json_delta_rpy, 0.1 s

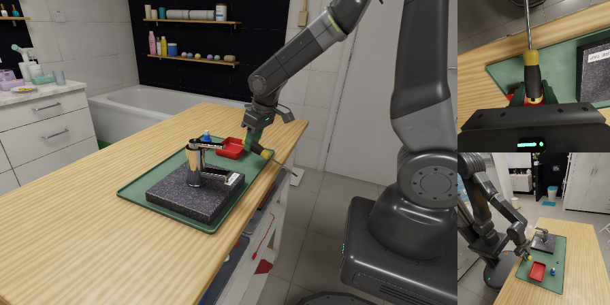R 488 -107 71, 22 -5 -97, 21 98 0, 33. Base. Camera 240 570 419, 38 -80 -47, -89 -45 3

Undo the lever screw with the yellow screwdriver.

{"arm": {"position": {"x": -0.3, "y": -6.6, "z": 2.2}, "rotation": {"roll": -0.2, "pitch": -1.2, "yaw": -9.6}, "grip": 0.28}}
